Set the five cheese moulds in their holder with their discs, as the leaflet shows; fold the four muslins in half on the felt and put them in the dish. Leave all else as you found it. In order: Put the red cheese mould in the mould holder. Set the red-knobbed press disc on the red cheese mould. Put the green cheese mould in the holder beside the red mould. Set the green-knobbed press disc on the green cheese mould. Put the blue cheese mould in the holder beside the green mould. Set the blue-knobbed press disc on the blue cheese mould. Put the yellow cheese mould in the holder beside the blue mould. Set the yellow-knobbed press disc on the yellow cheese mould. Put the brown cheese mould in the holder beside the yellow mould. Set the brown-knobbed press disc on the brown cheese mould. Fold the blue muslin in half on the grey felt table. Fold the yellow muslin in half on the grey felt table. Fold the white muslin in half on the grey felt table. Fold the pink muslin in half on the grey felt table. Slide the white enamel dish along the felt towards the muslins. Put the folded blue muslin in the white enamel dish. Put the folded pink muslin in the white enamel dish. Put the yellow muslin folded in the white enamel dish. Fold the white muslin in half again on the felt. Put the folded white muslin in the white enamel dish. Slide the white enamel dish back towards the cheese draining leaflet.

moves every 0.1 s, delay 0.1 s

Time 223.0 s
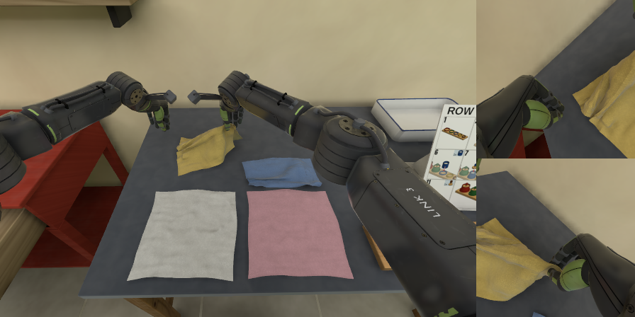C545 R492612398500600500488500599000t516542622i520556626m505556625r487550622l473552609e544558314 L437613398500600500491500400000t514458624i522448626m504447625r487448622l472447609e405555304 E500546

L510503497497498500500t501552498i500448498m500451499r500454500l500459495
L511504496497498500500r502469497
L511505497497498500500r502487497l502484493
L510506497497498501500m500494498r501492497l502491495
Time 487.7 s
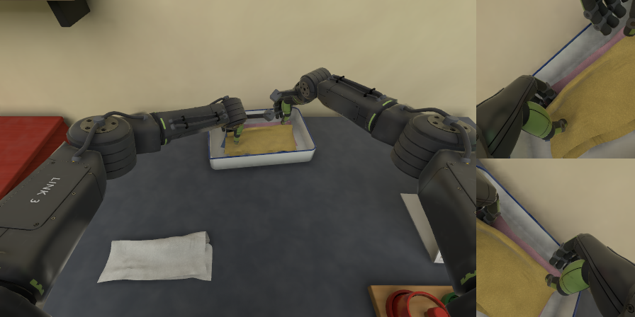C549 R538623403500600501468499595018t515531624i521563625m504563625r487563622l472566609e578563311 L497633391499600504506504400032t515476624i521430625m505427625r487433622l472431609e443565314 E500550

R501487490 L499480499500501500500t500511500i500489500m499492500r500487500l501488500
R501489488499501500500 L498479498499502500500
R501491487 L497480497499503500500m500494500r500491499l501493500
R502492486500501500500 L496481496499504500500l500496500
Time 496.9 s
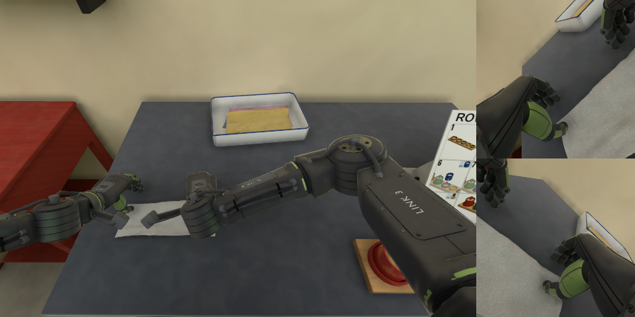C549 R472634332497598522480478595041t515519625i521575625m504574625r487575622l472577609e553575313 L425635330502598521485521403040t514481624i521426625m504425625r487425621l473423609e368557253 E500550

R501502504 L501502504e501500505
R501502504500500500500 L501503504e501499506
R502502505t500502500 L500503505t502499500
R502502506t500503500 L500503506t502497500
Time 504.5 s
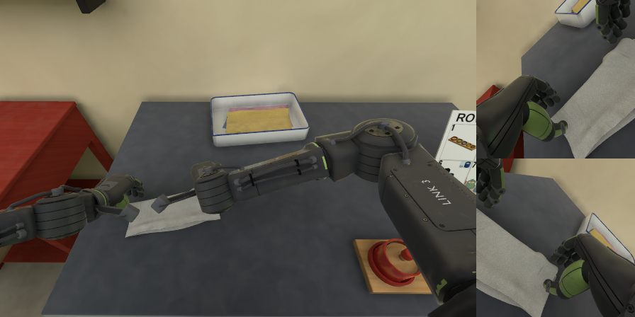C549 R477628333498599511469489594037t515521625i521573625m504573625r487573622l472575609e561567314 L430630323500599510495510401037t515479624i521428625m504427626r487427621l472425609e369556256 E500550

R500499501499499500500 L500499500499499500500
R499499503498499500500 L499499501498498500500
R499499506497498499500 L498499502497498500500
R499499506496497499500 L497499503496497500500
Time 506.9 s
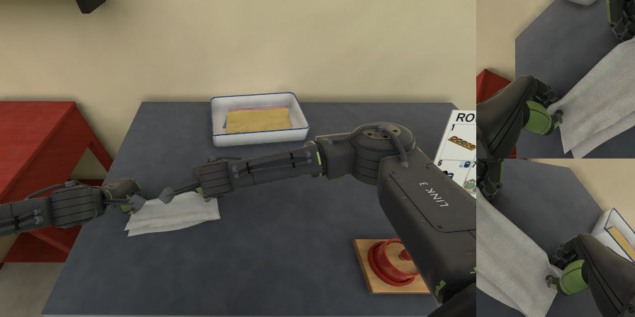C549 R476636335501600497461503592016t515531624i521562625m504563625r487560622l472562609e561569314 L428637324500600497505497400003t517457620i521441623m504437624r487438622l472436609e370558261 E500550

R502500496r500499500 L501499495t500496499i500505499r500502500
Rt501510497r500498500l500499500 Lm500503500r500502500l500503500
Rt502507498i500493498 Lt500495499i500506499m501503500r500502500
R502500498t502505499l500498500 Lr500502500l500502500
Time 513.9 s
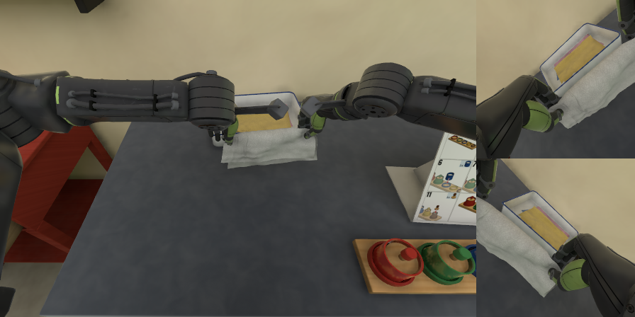C549 R543592352498600505475495597000t516543622i521557625m504557625r488553622l472554609e616545286 L494593346500600505500505400000t517457622i521442625m504442625r487447622l472445609e417544311 E500550

hold
R499499498
R498499498
L498499499
hold
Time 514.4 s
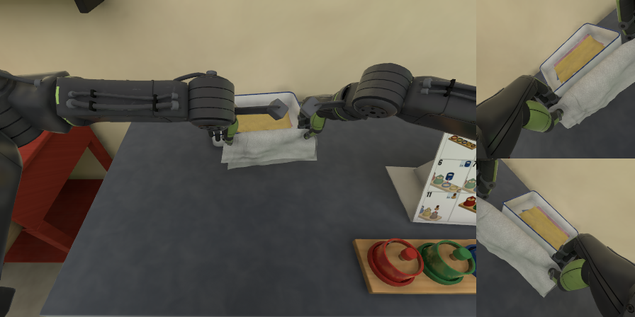C549 R543592352498600505475495597000t516543622i521557625m504557625r488553622l472554609e616545286 L493593346500600505500505400000t517457622i521442625m504442625r487447622l472445609e417544311 E500550

hold
R499499499
B503500500
B513500500
L499500500 B526500500
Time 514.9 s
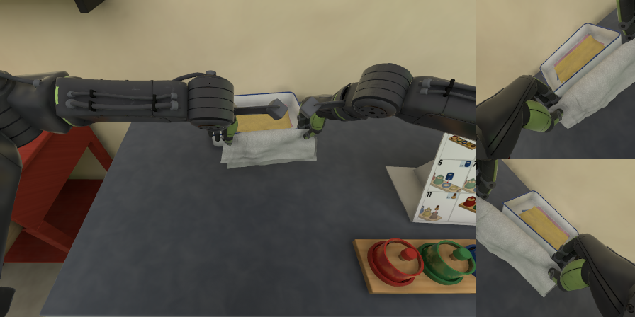C549 R543592352498600505475495597000t516543622i521557625m504557625r488553622l472554609e616545287 L493593346500600505500505400000t517457622i521442625m504442625r487447622l472445609e416544311 E500550

L499502503500500500500 B537500500
L499502505 B543500499
B543500499
B536500500
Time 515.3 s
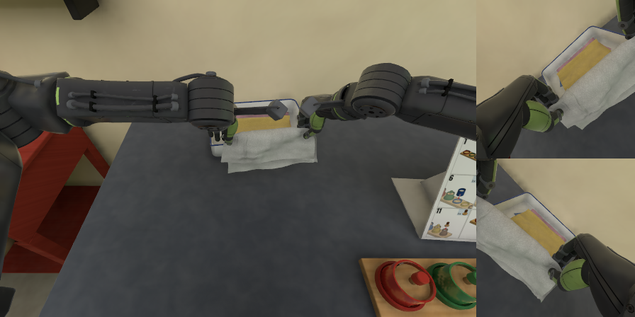C549 R543592353498600505475495597000t516543622i521557625m504557625r488553622l472554609e616546287 L493593347500600505500505400000t517457622i521442625m504442625r487447622l472445609e417544311 E500550

B524500500
B510500500
hold
hold
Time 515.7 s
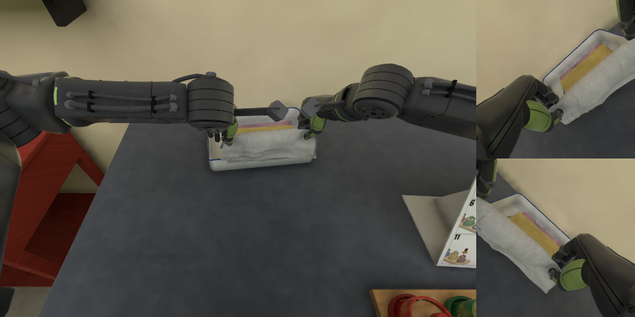C549 R543593350498600504475495597000t516543622i521557625m504557625r488553622l472554609e617545283 L493593344500600505500505400000t517457622i521442625m504442625r487447622l472445609e416543308 E500550

hold
hold
hold
hold
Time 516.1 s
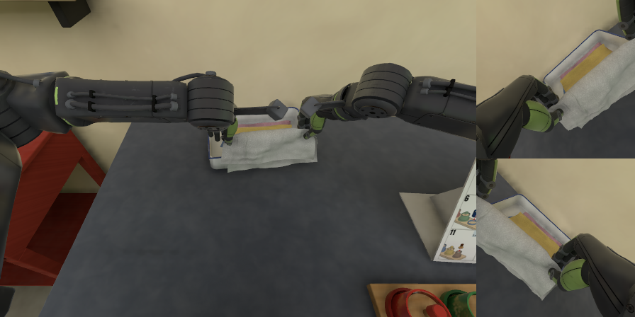C549 R543592352498600505475495597000t516543622i521557625m504557625r488553622l472554609e616546287 L493593346500600505500505400000t517457622i521442625m504442625r487447622l472445609e416544312 E500550

hold
hold
hold
hold
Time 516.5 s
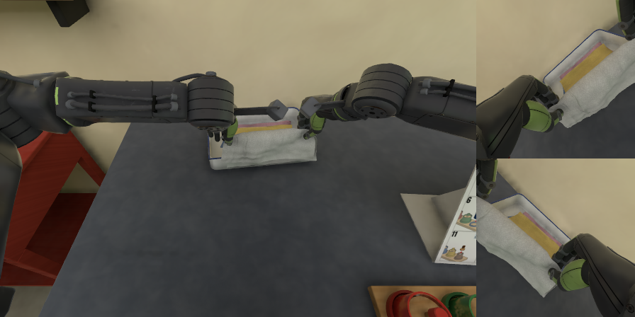C549 R543592352498600505475495597000t516543622i521557625m504557625r488553622l472554609e616545286 L493593346500600505500505400000t517457622i521442625m504442625r487447622l472445609e416544311 E500550

hold
hold
hold
hold
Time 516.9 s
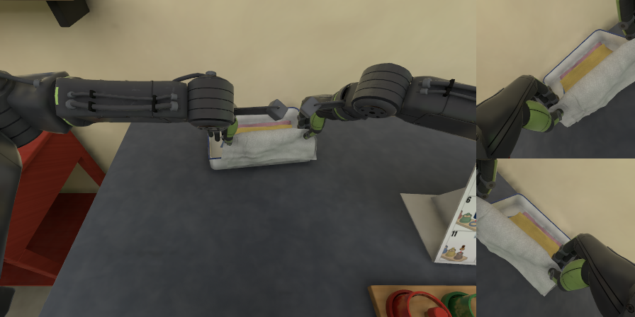C549 R543592352498600505475495597000t516543622i521557625m504557625r488553622l472554609e616545286 L493593346500600505500505400000t517457622i521442625m504442625r487447622l472445609e416544311 E500550

hold
hold
R499499499
hold
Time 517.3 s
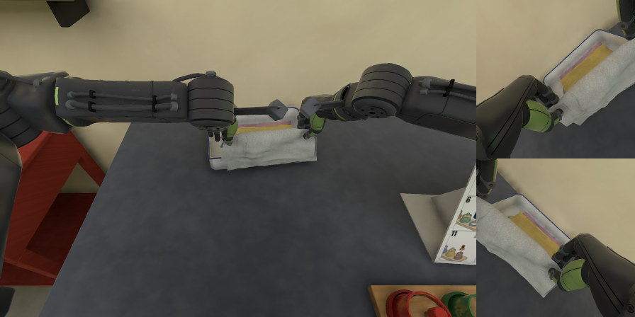C549 R543592352498600505475495597000t516543622i521557625m504557625r488553622l472554609e616545286 L493593346500600505500505400000t517457622i521442625m504442625r487447622l472445609e416544311 E500550

hold
hold
hold
hold
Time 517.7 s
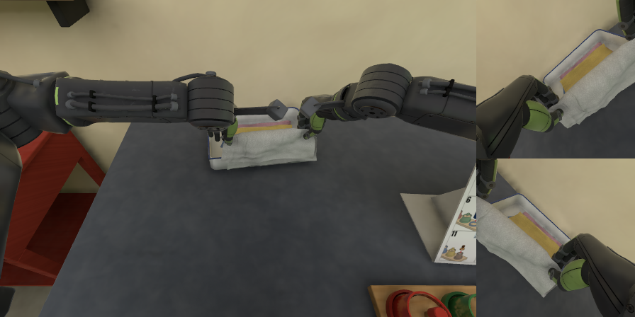C549 R543592352498600505475495597000t516543622i521557625m504557625r488553622l472554609e616545286 L493593346500600505500505400000t517457622i521442625m504442625r487447622l472445609e416544311 E500550

hold
hold
hold
hold
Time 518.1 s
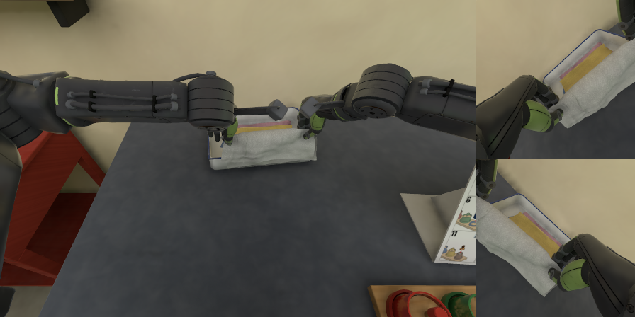C549 R543592352498600505475495597000t516543622i521557625m504557625r488553622l472554609e616545286 L493593346500600505500505400000t517457622i521442625m504442625r487447622l472445609e416544311 E500550

R501498503 L501499503
R502498508 L502498508
R503498513 L503498513
R503498516501500500500 L504498516501500500500
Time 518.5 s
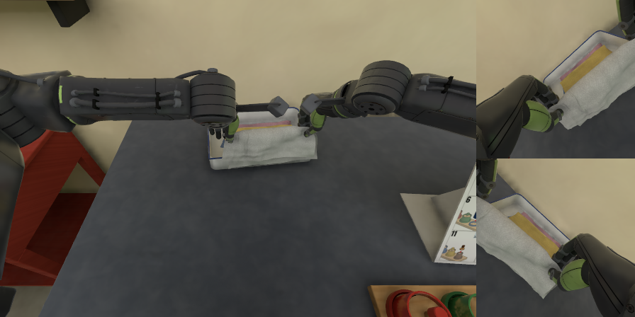C549 R544592355498600505475495597000t516543622i521557625m504557625r488553622l472554609e616545287 L494593349500600505500505400000t517457622i521442625m504442625r487447622l472445609e417544311 E500550

R503498517 L504498517
R502498517501500500500 L503498516
R501498516 L501499516
R500499515501501500500 L500499516
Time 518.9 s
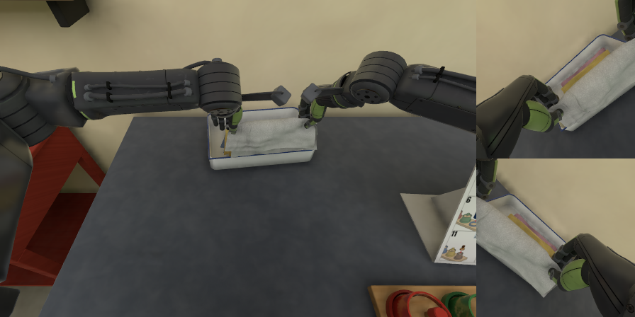C549 R545592362498600506475494597000t516543622i521557625m504557625r488553622l472554609e614546289 L496592356499600506500506400000t517457622i521442625m504442625r487447622l472445609e420544312 E500550

R499501516502501500500 L499501516501500500500
R498503517 L498503517502500500500
R497506517 L497506517e503502501
R496509516501500500500 L496509516
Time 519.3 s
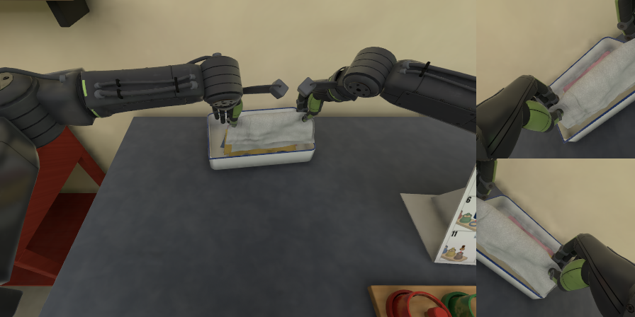C549 R545593370498600507475493597000t516543622i521557625m504557625r488553622l472554609e611547292 L496594364499600507499507400000t517456622i521442625m504442625r487447622l472445609e422546313 E500550

R497511512 L497511512501500499500
R498511509501500500500e495504505 L498512508
R498513505e496503504 L498513505501500500500
R498515502501500500500 L499515503
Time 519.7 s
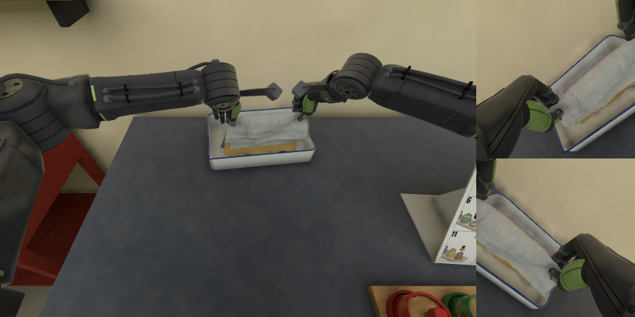C549 R544598375498600508475492597000t516543622i521557625m504557625r488553622l472554609e608549295 L495599369500600508499508400000t517456622i521442625m504442625r487447622l472445609e422548313 E500550

R499517501 L499518501
R499518501 L499518501
R499518502 L498517503
R498517504499500500500 L498516504
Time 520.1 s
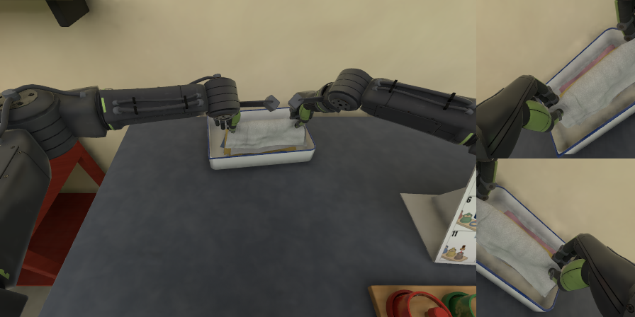C549 R544606376498600508475491597000t516543622i521557625m504557625r488553622l472554609e607552296 L495607371499600508499508400000t517456622i521442625m504442625r487447622l472445609e423552313 E500550

R498515506 L498515506499500500500
R497514508499499500500 L498516508498500500500e506506501
R498514510498500499500 L498514510498500499500
R498513510498500499500 L498513510
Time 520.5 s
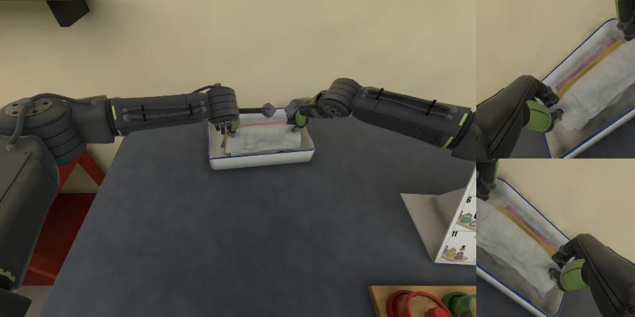C549 R543614380498600506475494597000t516543622i521557625m504557625r488553622l472554609e604555298 L494615374499600506499506400000t517457622i521442625m504442625r487447622l472445609e425556313 E500550

R498512511 L498512511499500500500
R497510512499500500500 L498510512498500500500
R497509514 L498509514
R498509515499500499500 L498510514499500500500
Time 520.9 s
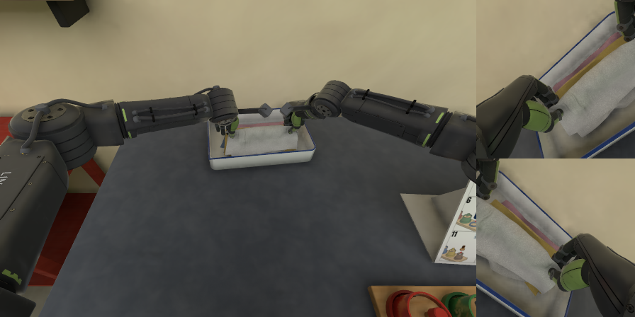C549 R543620385498600503475496597000t516543622i521557625m504557625r488553622l472554609e599558301 L494620379500600503499503400000t517457622i521442625m504442625r487447622l472445609e427559313 E500550

R498509514499500499500 L497510514499500500500
R497509514499500499500 L497509514499500500500
R497509514499500499500 L497509514499500500500
R497510514 L498510513
